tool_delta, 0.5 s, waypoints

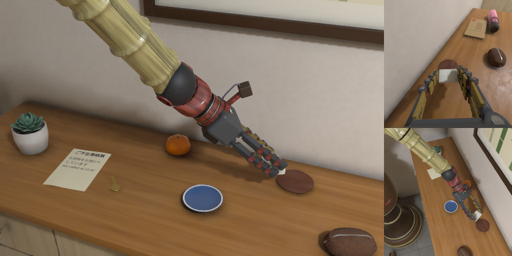R 172 508 704, 73 67 8, 11 0 -99, 54. Camera 583, 0 52 85, 100 0 0

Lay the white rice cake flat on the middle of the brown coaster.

R508499516500500500499
